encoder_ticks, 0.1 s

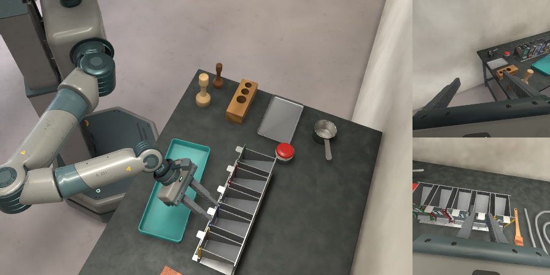R joints 82 133 -80 136 62 -60 -125, 281 -711 947, 52 -47 -71, -67 -74 0, 36. L joints 72 35 -34 120 -99 78 17, 600 53 1122, 43 -75 -50, -86 -51 3, 128. Torso joints 575. Camera 102 -1121 2051, 19 50 -85, 95 -32 3
2983,3558,1142,3590,2752,1367,630,36,2869,2447,1657,3413,925,2939,2245,128,575

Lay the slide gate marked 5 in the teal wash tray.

2982,3558,1144,3590,2754,1366,629,1,2870,2447,1657,3413,925,2939,2245,128,575
